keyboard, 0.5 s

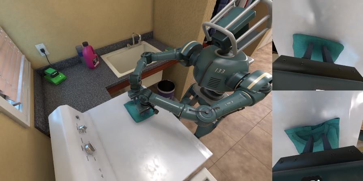R -44 729 593, 4 100 -8, 88 1 48, 28. L 6 727 483, -4 100 8, -87 0 -49, 30. Base. Camera 1686, -5 71 70, 100 8 0

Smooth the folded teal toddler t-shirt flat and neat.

R> r15 L> r14
